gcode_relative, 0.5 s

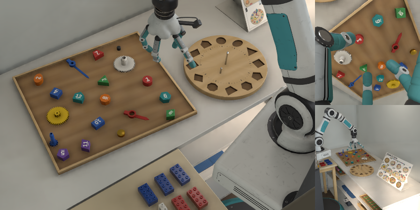R 556 -81 213, 0 0 -100, 34 94 0, 67, tips 0 -42 147, 112 -37 129, 24 33 146, -24 33 146, -112 -37 129. Base. Camera -101 772 1316, 38 -48 -79, -77 -64 2

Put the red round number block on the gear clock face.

G91 G1 X-0.3 Y-0.5 Z-44.5 A0.0 B0.0 C0.0 S67.1
